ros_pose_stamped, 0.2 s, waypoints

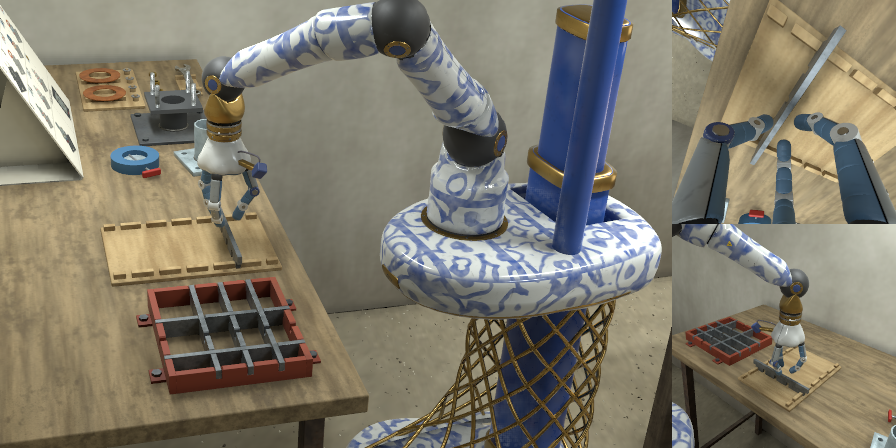R 480 -129 911, 0 1 -100, 99 -14 0, 29, tips 0 -23 146, 19 11 147, -19 11 146. Base. Camera 1055 1457 1780, -40 -79 -46, -90 42 5
pose: {position: {x: 0.4800, y: -0.1291, z: 0.9115}, orientation: {x: -0.756, y: -0.654, z: -0.001, w: 0.003}}
gripper: {position: 0.0288}
thumb: {thumb_x: 0.0000, thumb_y: -0.0227, thumb_z: 0.1464}
index: {index_x: 0.0194, index_y: 0.0108, index_z: 0.1468}
middle: {middle_x: -0.0193, middle_y: 0.0112, middle_z: 0.1465}
base: {forward: 0.0000, left: 0.0000, turn_left: 0.000}

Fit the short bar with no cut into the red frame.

pose: {position: {x: 0.4810, y: -0.1299, z: 0.8961}, orientation: {x: -0.757, y: -0.654, z: 0.000, w: 0.001}}
gripper: {position: 0.0289}
thumb: {thumb_x: 0.0000, thumb_y: -0.0232, thumb_z: 0.1465}
index: {index_x: 0.0196, index_y: 0.0109, index_z: 0.1470}
middle: {middle_x: -0.0194, middle_y: 0.0109, middle_z: 0.1467}
base: {forward: 0.0004, left: 0.0008, turn_left: 0.000}
